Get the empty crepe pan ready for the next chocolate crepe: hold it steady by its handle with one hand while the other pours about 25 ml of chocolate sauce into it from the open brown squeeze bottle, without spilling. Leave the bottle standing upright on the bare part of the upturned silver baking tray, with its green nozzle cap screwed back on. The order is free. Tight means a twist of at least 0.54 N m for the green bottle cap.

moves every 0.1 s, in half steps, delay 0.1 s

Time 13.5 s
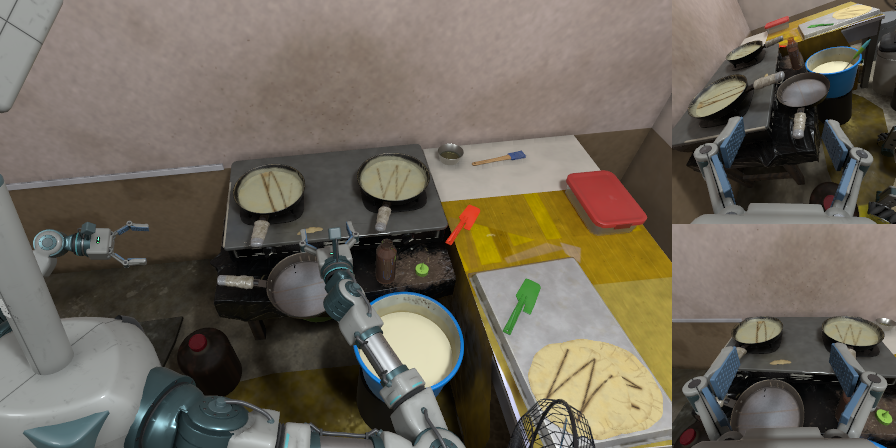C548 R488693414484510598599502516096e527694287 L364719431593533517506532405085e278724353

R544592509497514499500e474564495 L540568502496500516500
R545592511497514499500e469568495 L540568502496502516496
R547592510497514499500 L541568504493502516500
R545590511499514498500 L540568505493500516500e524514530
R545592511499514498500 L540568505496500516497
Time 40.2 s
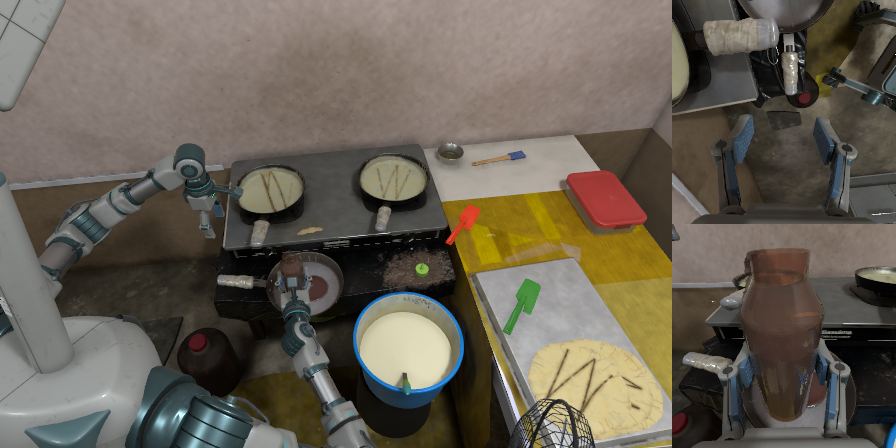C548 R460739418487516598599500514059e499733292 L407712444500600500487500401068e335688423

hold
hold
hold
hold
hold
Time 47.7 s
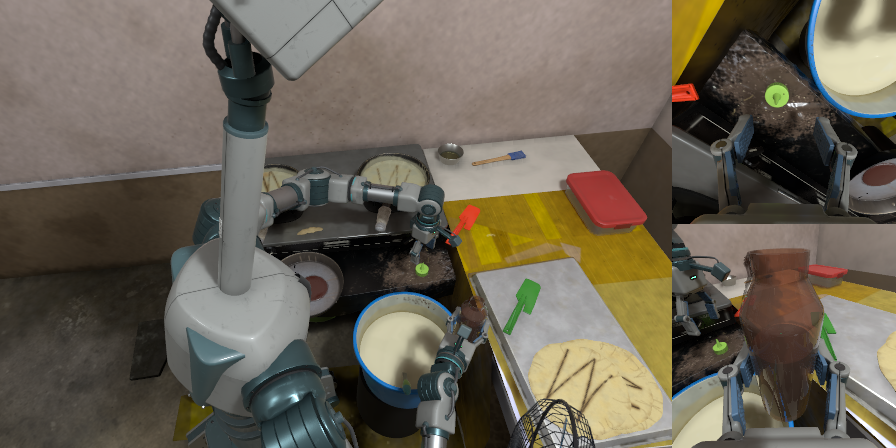C548 R572739378554516583584500445059e519733256 L553757447500600500431500428068e474700462

hold
hold
hold
hold
hold
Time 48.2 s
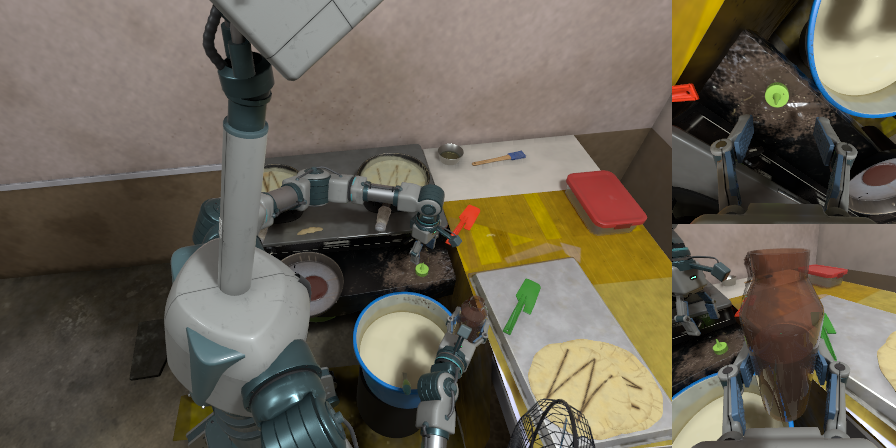C548 R572739378554516583584500445059e519733256 L553757447500600500431500428068e474700462

hold
hold
hold
hold
hold
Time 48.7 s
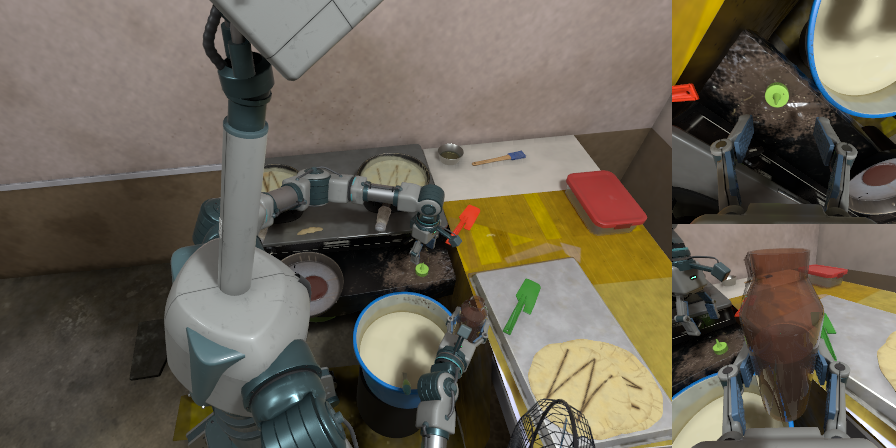C548 R572739378554516583584500445059e519733256 L553757447500600500431500428068e474700462

hold
hold
hold
hold
hold
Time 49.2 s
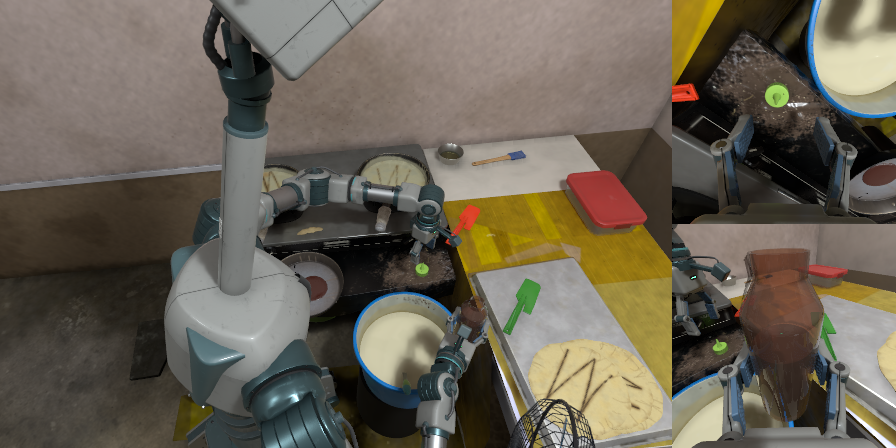C548 R572739378554516583584500445059e519733256 L553757447500600500431500428068e474700462

hold
Le508484503
Le511464510
Le513456511
Le514458509
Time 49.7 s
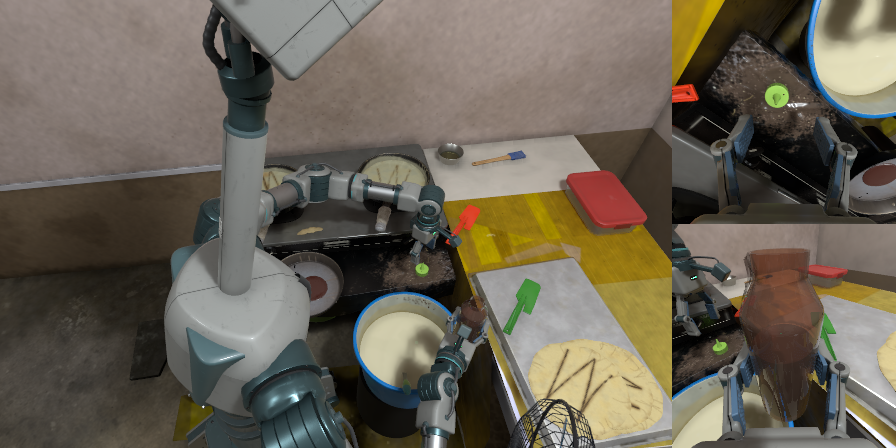C548 R572739378554516583584500445059e519733256 L553757447500600500431500428068e475693465

L498496499e514458507
Le516458503
L497496501e513466500
Le509484499
hold
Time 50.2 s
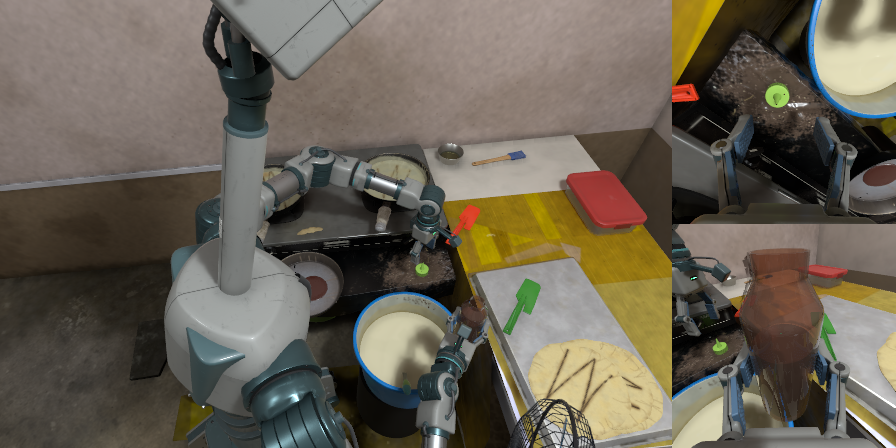C548 R572739378554516583584500445059e519733256 L553757447500600500431500428068e477684467

hold
hold
hold
hold
hold
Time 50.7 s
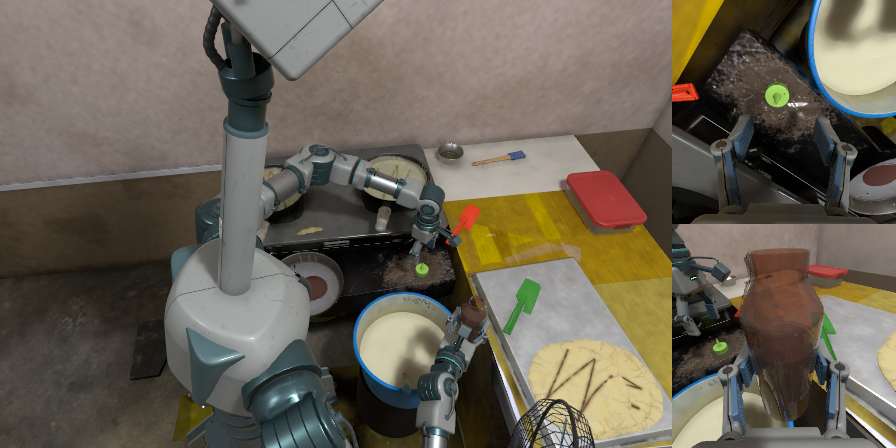C548 R572739378554516583584500445059e519733256 L553757447500600500431500428068e477684467

L497506501
L499520502
L502540507
L503556510502498501500
L504562508
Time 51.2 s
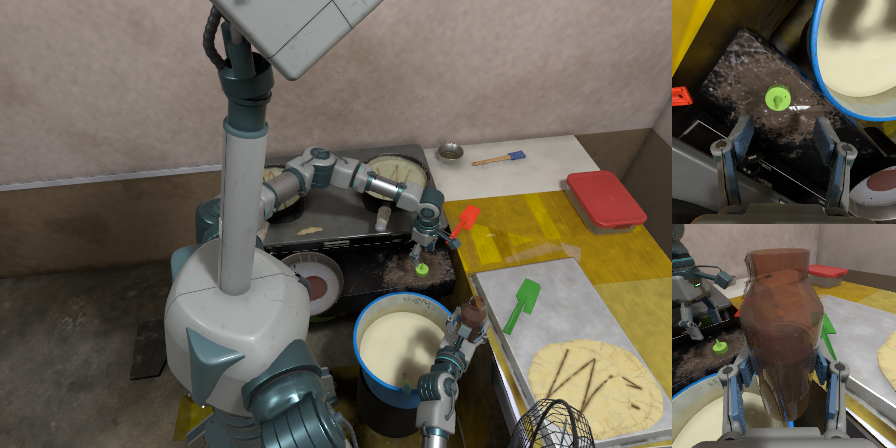C548 R572739378554516583584500445059e519733256 L554764448500600500431500428068e479688464

L502560507
L501554504
L499544502
L498528499
L498514499
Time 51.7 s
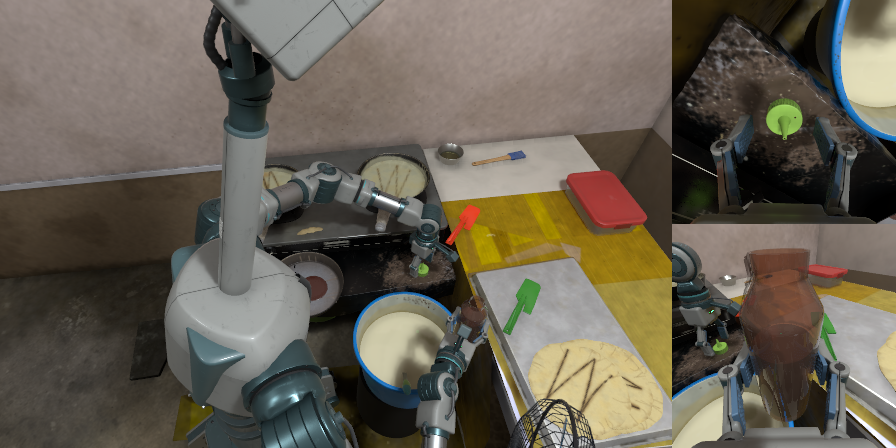C548 R572739378554516583584500445059e519733256 L555780450499600500431500427068e480696460

L498504499
hold
hold
L498496499500500500460
L498496499500500500460
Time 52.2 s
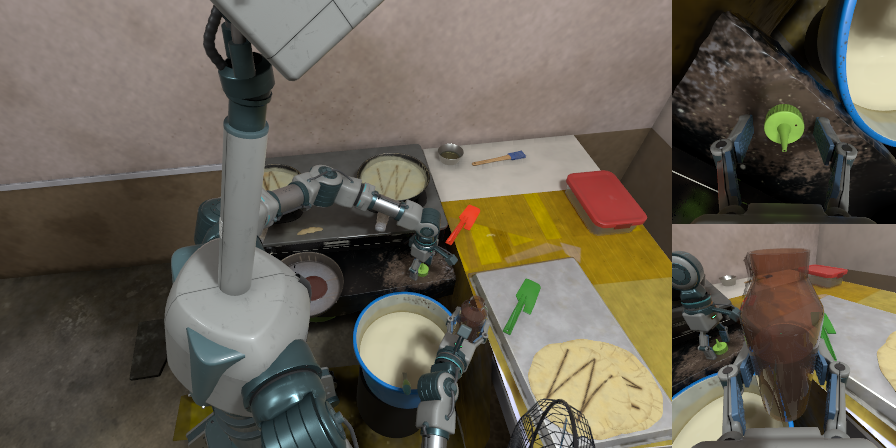C548 R572739378554516583584500445059e519733256 L555781450500600500431500427068e481696459

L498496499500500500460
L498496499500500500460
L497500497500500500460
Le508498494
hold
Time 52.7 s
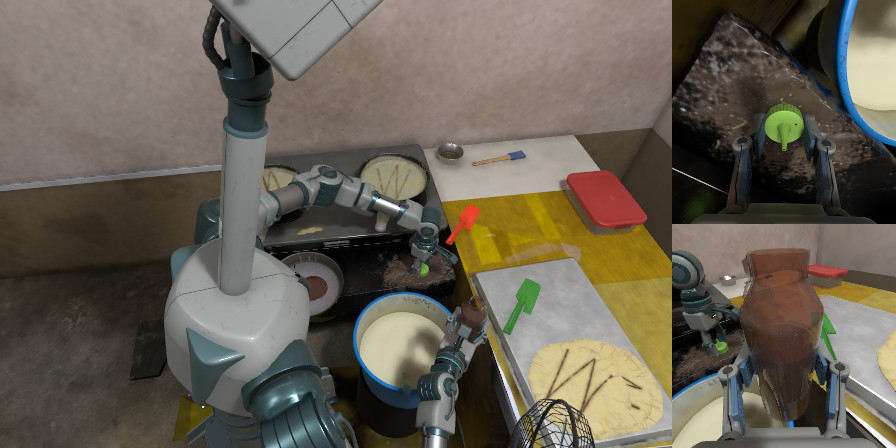C548 R572739378554516583584500445059e519733256 L555781450500600501431501427039e481696460

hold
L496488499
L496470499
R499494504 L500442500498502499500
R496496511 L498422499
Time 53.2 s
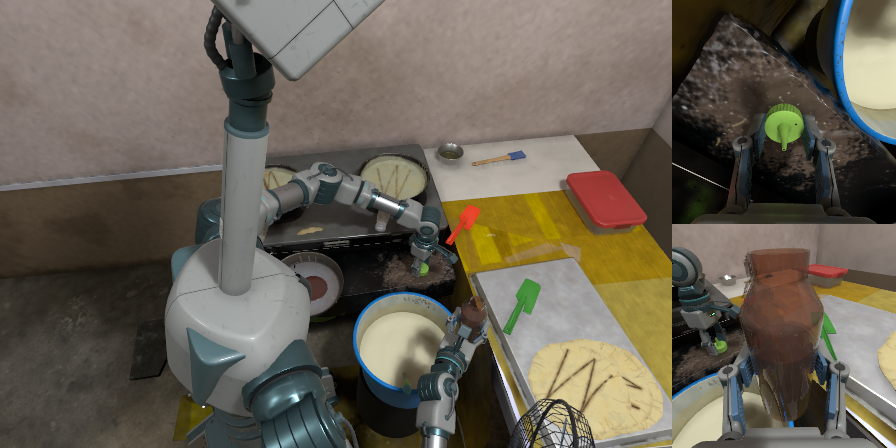C548 R572739378554516583584500445059e519733257 L555777450500600500431500427040e480693462

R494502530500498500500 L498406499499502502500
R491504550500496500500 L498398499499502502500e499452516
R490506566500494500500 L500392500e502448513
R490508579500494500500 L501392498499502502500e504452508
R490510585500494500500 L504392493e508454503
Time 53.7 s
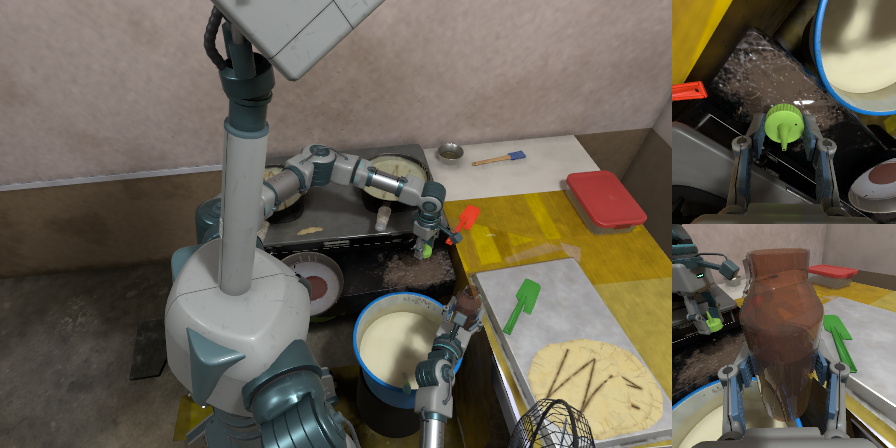C548 R571741391551516584585500448059e522737270 L555750450500600500430500429041e477680467

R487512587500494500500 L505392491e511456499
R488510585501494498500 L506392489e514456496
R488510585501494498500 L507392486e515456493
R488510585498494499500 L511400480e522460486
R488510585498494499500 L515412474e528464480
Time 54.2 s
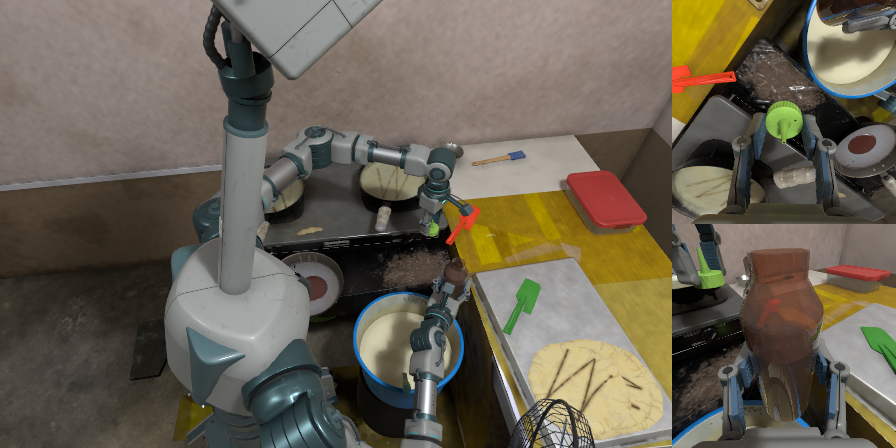C548 R568746416547515587588500453059e523739293 L557722447500600500430500429040e479667467

R489510581500494500500 L523430463e537472472
R490508573500494500500 L528450457e539480467
R491504556500494500500 L524470460
R493498540 L520482467
R495500520 L512494479
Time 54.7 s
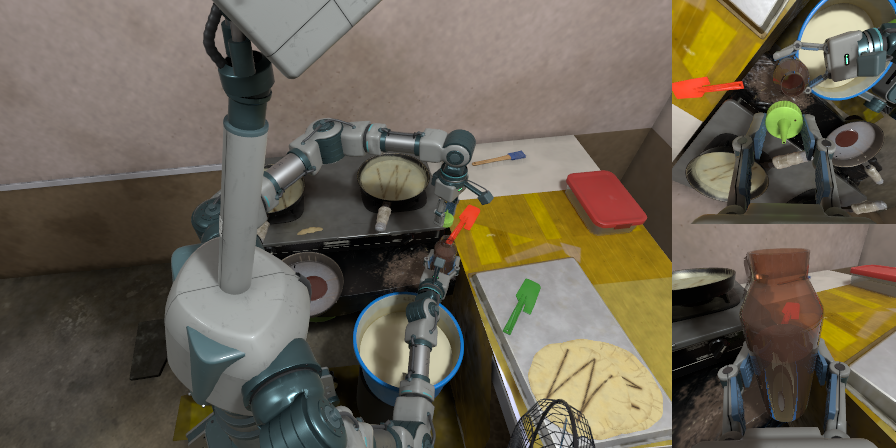C548 R566749436542515590591499458059e522738310 L563708438499600499430499429040e488661461

R498496506 L503496491
hold
hold
R499496497 L499496497
hold
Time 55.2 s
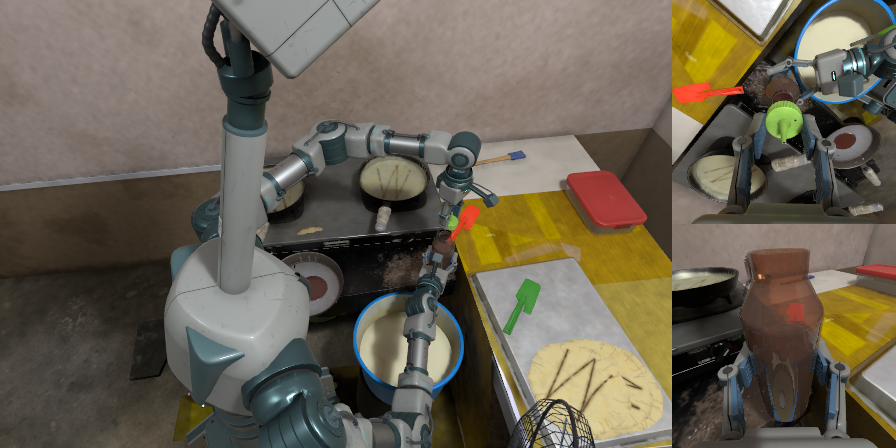C548 R566749438542515590591500458059e521737311 L564708436500600499430499429040e488661460

hold
hold
hold
hold
hold
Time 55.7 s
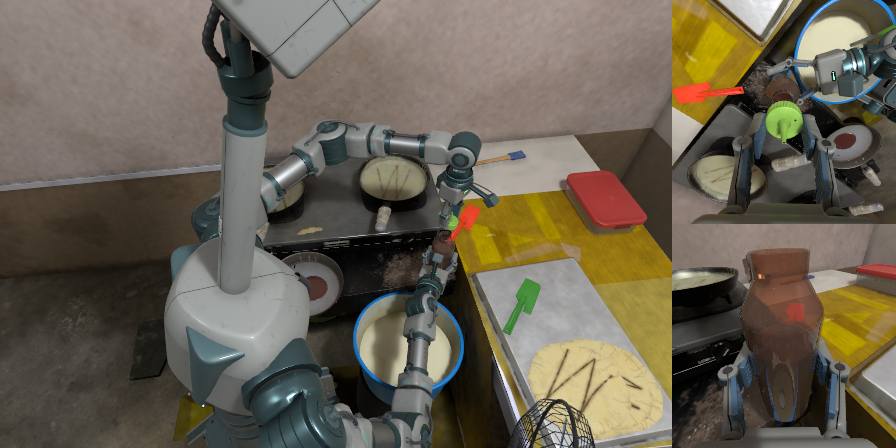C548 R566750438542515589591500458059e521737311 L565708436500600499430499429039e488661460

hold
hold
L496504499500496500500
L496516499500492500500
L496528501501486498500
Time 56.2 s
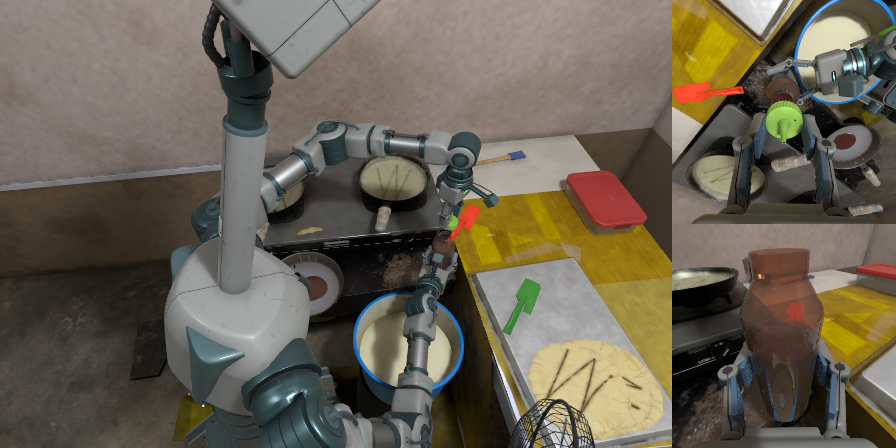C548 R566749438542515590591500458059e521737311 L564709436499600499431499428039e488662460

L492536504503482499500
L492530504500484500500
L496520501500488500500
hold
L497500497
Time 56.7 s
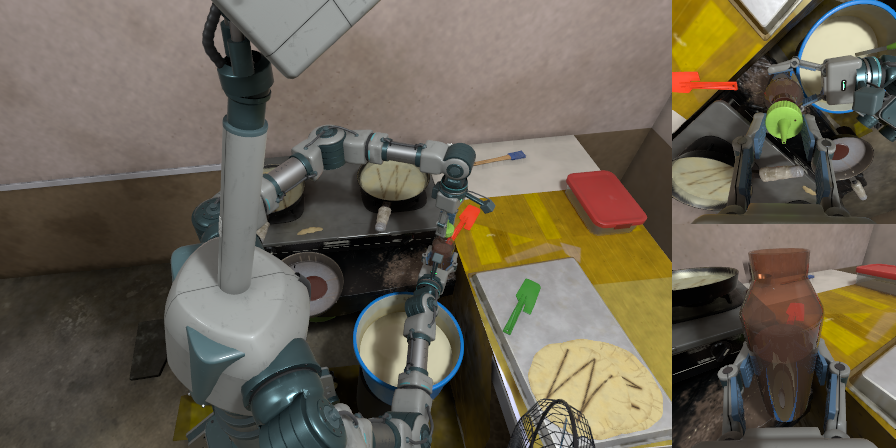C548 R566750438542515589591500458059e521737311 L563717437500600500441500419039e487666461

hold
hold
hold
hold
hold
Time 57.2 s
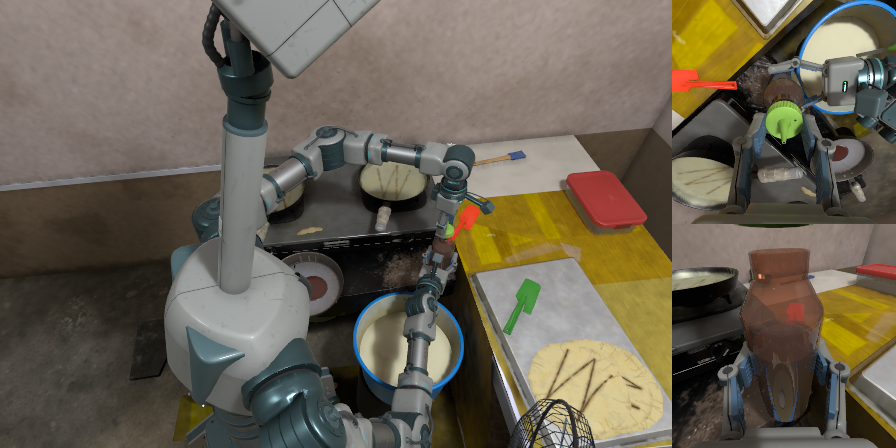C548 R566750438542515589591500458059e521737311 L563718437500600500441500419039e487666462

hold
L498494495
hold
L499496497
hold
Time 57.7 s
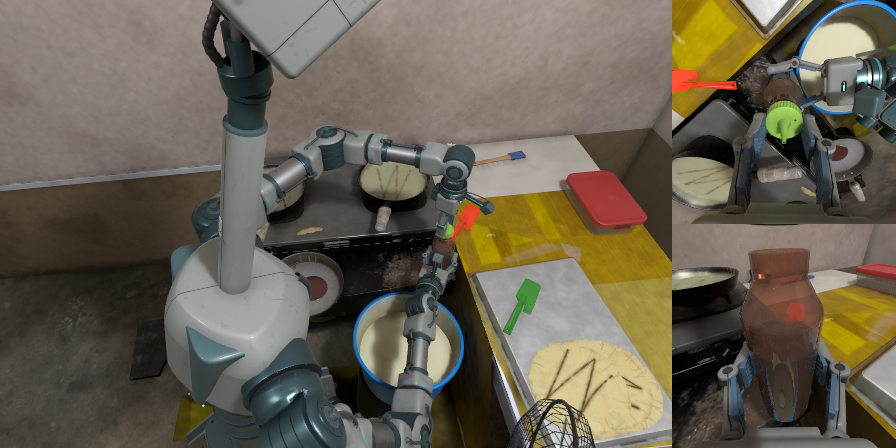C548 R566749438542515589591500458059e521737311 L563717437500600500441500419039e487666462

L499500497
L499504497
L498508499
L500510500
L501510498
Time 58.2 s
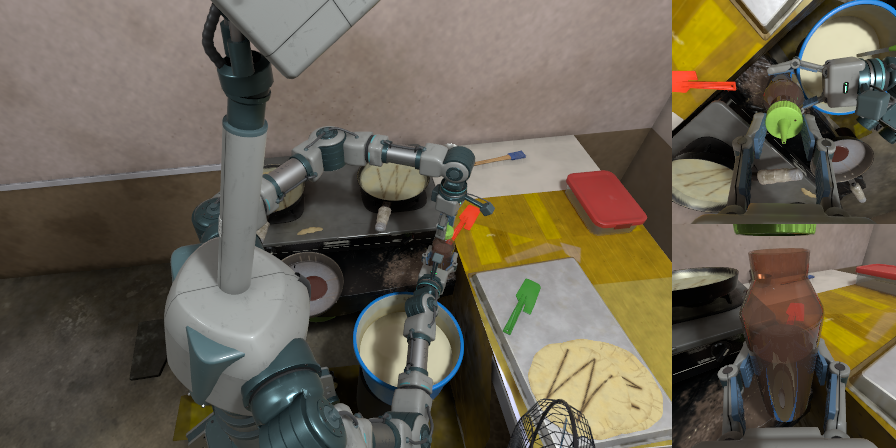C548 R566750438542515589591500458059e521737311 L563720437500600500441500419039e487668461

L499510497
L497512497
L496512499
L496512499
hold
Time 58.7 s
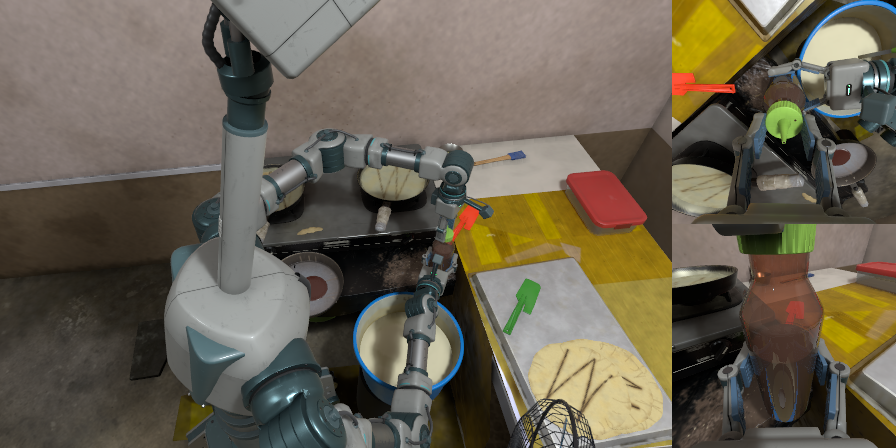C548 R566751437542516589591500458059e521738311 L564722437501600499441500419040e486669462

hold
hold
L496510499
hold
L496506499e508498494
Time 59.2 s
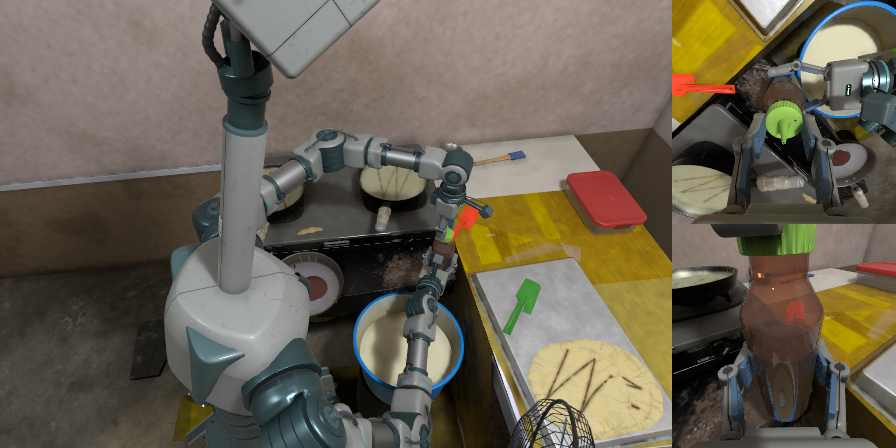C548 R566750438542516589591501458059e521738311 L564722437501600499441499419040e486669462

L496496499
L496486499
L497480497
R499500496498500499500 L497482497
hold
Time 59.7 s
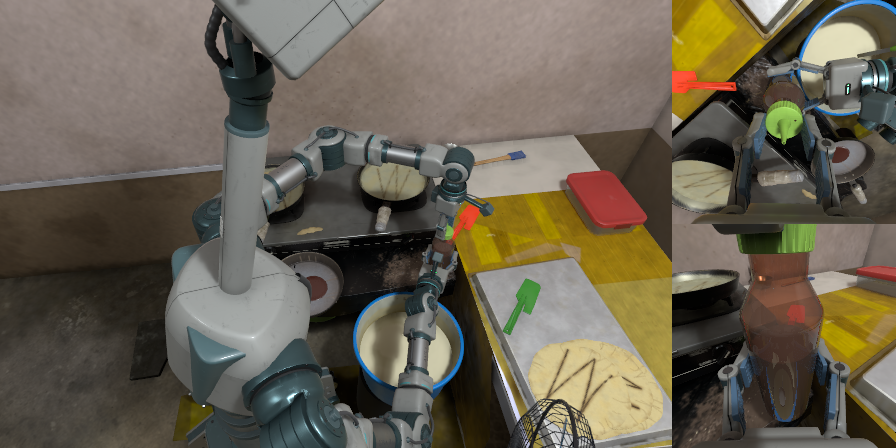C548 R566749438542515590591500458059e522738311 L563719437500600500441500419040e487666462

R499500496
hold
hold
hold
hold
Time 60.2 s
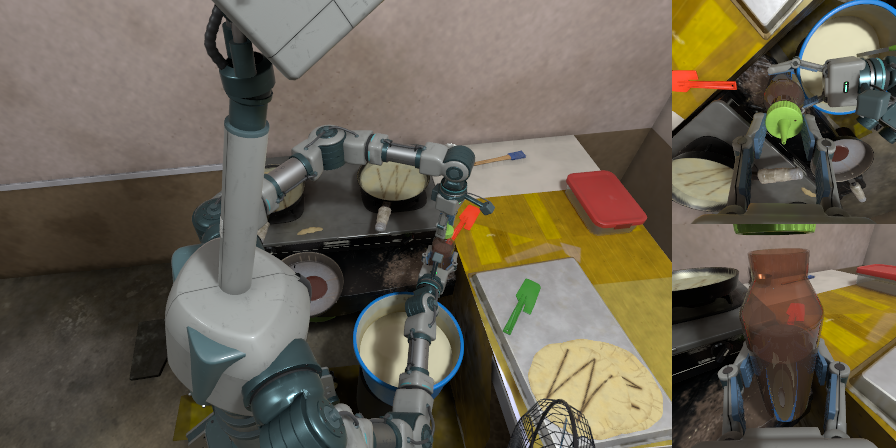C548 R566749438542515590591500458059e522738311 L563718437500600500441500419039e487666462

hold
hold
hold
L499496497
hold
